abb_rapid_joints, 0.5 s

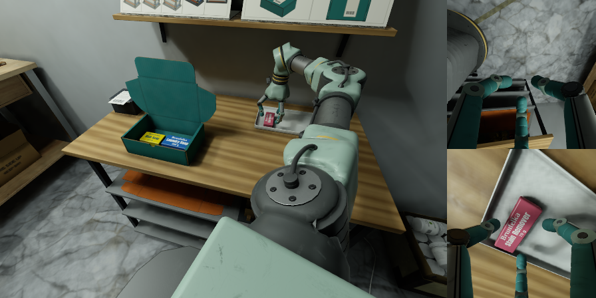R joints 67 95 -72 54 -118 104 -88, 236 -790 44, 0 0 -100, -97 -25 0, 72, tips 0 -44 147, 38 22 147, -38 22 147. L joints 100 52 -82 123 -126 119 81, 437 233 150, 17 0 -98, 63 77 11, 34, tips 0 25 146, 21 -13 147, -21 -12 146. Torso joints 281. Base. Head -60 43. Camera 66 -74 501, 37 -63 -68, -86 -50 0
T_ROB_R: MoveAbsJ [66.7,95.0,-72.1,54.2,-118.2,104.4,-88.1], vmax, fine, tool0;
T_ROB_R: g_MoveTo 72.2;
T_ROB_R: Set_thumb [0.0,-44.4,146.9];
T_ROB_R: Set_index [38.0,21.8,146.7];
T_ROB_R: Set_middle [-38.1,22.1,146.6];
T_ROB_L: MoveAbsJ [99.6,52.1,-82.1,123.3,-126.4,118.8,81.1], vmax, fine, tool0;
T_ROB_L: g_MoveTo 34.0;
T_ROB_L: Set_thumb [0.0,25.4,146.4];
T_ROB_L: Set_index [21.4,-12.7,146.6];
T_ROB_L: Set_middle [-21.5,-12.3,146.4];
Set_torso [280.9];
Set_base [0.0,0.0,0.0];
Set_head [-59.7,43.0];

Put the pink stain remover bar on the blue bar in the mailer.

T_ROB_R: MoveAbsJ [65.1,94.3,-75.4,53.2,-113.2,99.7,-86.6], vmax, fine, tool0;
T_ROB_R: Set_thumb [0.0,-44.4,146.8];
T_ROB_R: Set_index [38.2,21.6,146.5];
T_ROB_R: Set_middle [-38.1,22.2,146.5];
T_ROB_L: g_MoveTo 33.3;
T_ROB_L: Set_thumb [0.0,24.9,145.8];
T_ROB_L: Set_index [21.3,-12.5,146.6];
T_ROB_L: Set_middle [-21.8,-12.6,145.9];
Set_base [0.0,0.1,0.0];
